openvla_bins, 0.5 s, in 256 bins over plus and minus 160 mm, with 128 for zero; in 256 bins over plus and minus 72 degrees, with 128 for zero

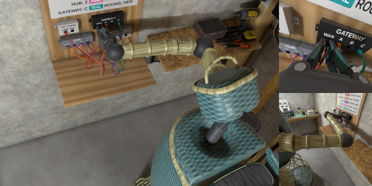R -206 -329 1563, -38 -59 71, 92 -24 30, 12. Base. Camera 2260, 12 -56 -82

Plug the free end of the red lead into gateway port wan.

127 127 132 153 122 136 0 128 128 128
